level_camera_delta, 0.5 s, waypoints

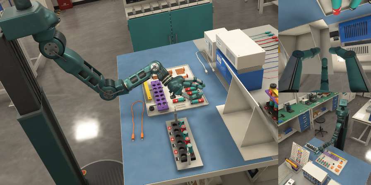R 171 753 1040, 95 29 -10, 27 -63 73, 30, tips 0 -23 153, 20 12 153, -20 12 152. Base. Camera 880, -10 57 82, 98 18 0

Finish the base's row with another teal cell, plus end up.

R480533540469460545501t500500500i500500500m500500500 B500500500
